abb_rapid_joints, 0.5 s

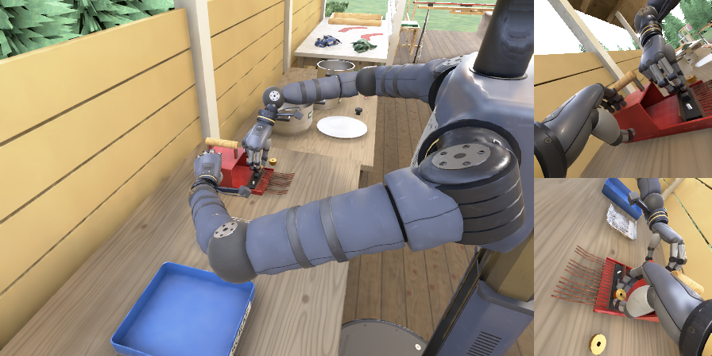R joints 66 45 -77 79 107 -60 -61, 562 -184 42, 1 2 -100, 12 99 2, 18, tips 16 30 124, 23 63 125, 7 64 125, -10 42 56, -22 42 51. L joints 64 21 -91 65 22 19 46, 650 -67 67, 35 -63 -69, -32 62 -72, 48, tips 15 -15 124, 21 -78 126, 4 -78 125, -12 -79 122, -28 -81 109. Torso joints 736. Base. Camera 157 630 628, 35 -74 -57, -91 -42 0
T_ROB_R: MoveAbsJ [66.1,45.0,-77.3,79.0,107.1,-60.1,-61.1], vmax, fine, tool0;
T_ROB_R: g_MoveTo 18.0;
T_ROB_R: Set_thumb [16.3,30.3,124.2];
T_ROB_R: Set_index [23.1,62.8,124.8];
T_ROB_R: Set_middle [6.7,63.6,125.2];
T_ROB_R: Set_ring [-10.3,42.2,56.1];
T_ROB_R: Set_little [-22.1,41.9,50.7];
T_ROB_L: MoveAbsJ [63.8,21.1,-91.2,64.6,21.5,19.1,46.1], vmax, fine, tool0;
T_ROB_L: g_MoveTo 48.1;
T_ROB_L: Set_thumb [15.1,-15.1,124.3];
T_ROB_L: Set_index [21.2,-78.1,125.5];
T_ROB_L: Set_middle [3.9,-78.3,125.0];
T_ROB_L: Set_ring [-12.4,-78.6,121.7];
T_ROB_L: Set_little [-27.5,-81.0,109.3];
Set_torso [735.8];
Set_base [0.0,0.0,0.0];

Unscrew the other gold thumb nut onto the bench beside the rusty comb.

T_ROB_R: MoveAbsJ [69.0,32.1,-75.7,57.5,112.4,-86.1,-96.4], vmax, fine, tool0;
T_ROB_R: g_MoveTo 2.9;
T_ROB_R: Set_thumb [14.3,39.3,121.8];
T_ROB_R: Set_index [22.5,59.3,123.8];
T_ROB_R: Set_middle [6.0,59.3,123.1];
T_ROB_R: Set_ring [-10.3,43.2,56.1];
T_ROB_R: Set_little [-21.7,41.9,50.5];
T_ROB_L: MoveAbsJ [64.1,20.4,-93.1,63.0,21.4,19.0,47.4], vmax, fine, tool0;
T_ROB_L: g_MoveTo 33.0;
T_ROB_L: Set_thumb [15.2,-14.6,124.5];
T_ROB_L: Set_index [20.7,-76.3,125.0];
T_ROB_L: Set_middle [4.4,-58.5,120.2];
T_ROB_L: Set_ring [-12.5,-79.3,121.6];
T_ROB_L: Set_little [-27.6,-81.2,109.3];
Set_base [-0.2,0.0,0.0];
